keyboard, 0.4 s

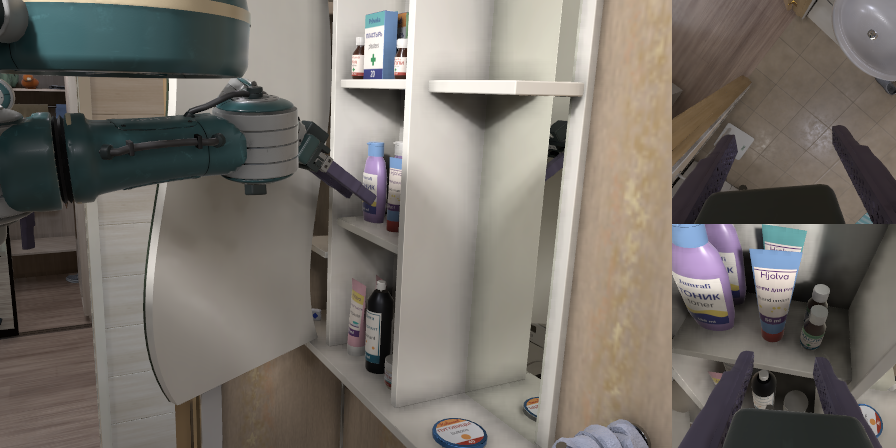R 34 156 922, 70 57 42, 52 0 -86, 50. L -534 255 976, 0 100 0, 94 0 -34, 80. Camera 473, 1 22 98, 100 -2 0

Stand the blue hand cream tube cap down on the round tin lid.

R> d11 w11 q2 l1
